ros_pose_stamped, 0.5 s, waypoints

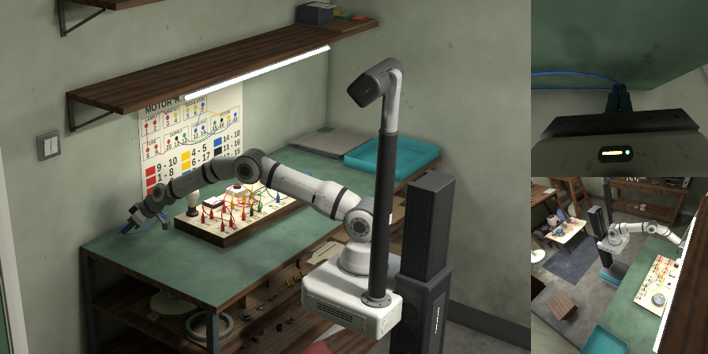R 905 226 32, 64 30 -71, -39 92 3, 2. Base. Camera -1007 1899 1337, 56 -73 -40, -79 -61 1
pose: {position: {x: 0.9046, y: 0.2259, z: 0.0317}, orientation: {x: -0.181, y: 0.908, z: 0.090, w: 0.368}}
gripper: {position: 0.0015}
base: {forward: 0.0000, left: 0.0000, turn_left: 0.000}

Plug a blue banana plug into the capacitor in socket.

pose: {position: {x: 0.7445, y: 0.2770, z: 0.0375}, orientation: {x: -0.074, y: 0.933, z: 0.084, w: 0.341}}
gripper: {position: 0.0000}
